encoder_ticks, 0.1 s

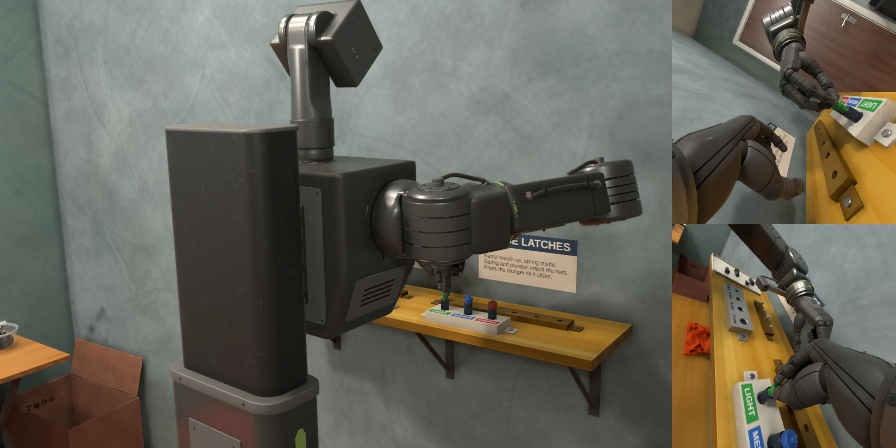R joints 93 25 -108 111 -133 42 -120, 483 60 68, 9 11 -99, 66 74 14, 1, tips 11 34 104, 18 47 105, 2 47 104, -8 34 55, -18 33 50. L joints 57 47 -66 80 144 -47 -99, 578 118 76, 31 -58 -75, 1 80 -60, 25, tips 13 -13 104, 13 -65 106, 5 -36 63, -8 -33 55, -18 -33 50. Torso joints 628. Camera -734 -759 504, 72 66 -20, 67 -74 -3
3111,2335,823,3309,538,2528,681,1,11,34,104,18,47,105,2,47,104,-8,34,55,-18,33,50,2695,2582,1302,2959,3685,1518,926,25,13,-13,104,13,-65,106,5,-36,63,-8,-33,55,-18,-33,50,628

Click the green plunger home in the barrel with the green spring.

3105,2329,820,3299,537,2524,679,4,11,32,105,18,45,106,3,52,107,-8,34,55,-17,33,49,2696,2581,1302,2957,3685,1517,926,25,13,-13,104,13,-65,106,5,-36,63,-8,-33,55,-18,-33,50,628
